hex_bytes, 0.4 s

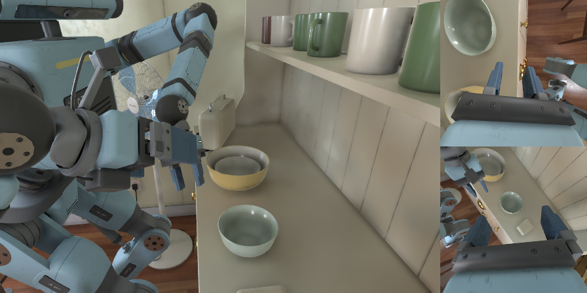R -85 165 311, 57 51 65, 82 -42 -39, 94. L -77 338 509, 23 88 -42, -96 28 7, 39. Camera 453, -1 43 90, 100 2 0

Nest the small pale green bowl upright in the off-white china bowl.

8008007FF80080080000095D60695880080080095C
